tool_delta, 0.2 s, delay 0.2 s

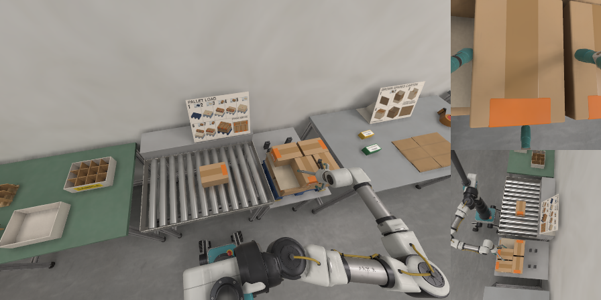R 536 944 431, 12 88 47, 97 1 -26, 148, tips 0 -82 199, 69 40 200, -69 40 200. Base. Head -12 57. Camera 1066, -1 84 54, 100 1 0

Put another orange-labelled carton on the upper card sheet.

R506504495501500500497t500504501i501501500m500500500 B500500500
